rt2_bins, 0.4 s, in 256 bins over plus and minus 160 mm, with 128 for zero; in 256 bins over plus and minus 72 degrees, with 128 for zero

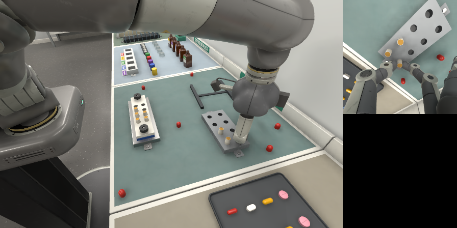R 623 -213 45, 0 0 -100, 74 68 0, 8, tips 0 -18 176, 30 124 158, 0 14 178, -30 124 157. Base. Camera 361 -472 407, 18 74 -65, 96 -28 -6

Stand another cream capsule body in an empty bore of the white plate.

0 117 138 164 128 128 128 255 128 131 127 128 120 134 128 123 126 128 120 134 128 128 128
